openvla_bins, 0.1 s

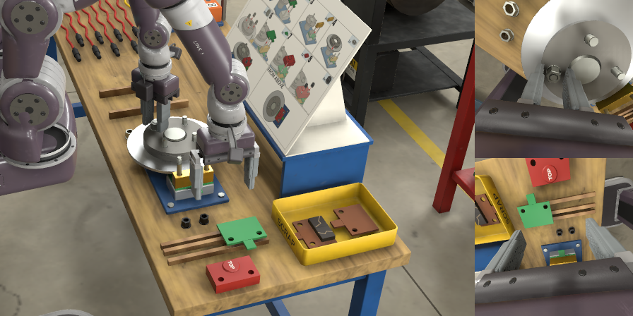R -26 51 1467, -6 80 59, -93 17 -32, 94. L -180 -80 1734, -6 80 59, 81 38 -44, 31. Base. Camera 1070, 6 -81 -59

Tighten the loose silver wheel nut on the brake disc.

128 128 128 128 128 128 254 128 128 128 130 95 104 85 128 128 128
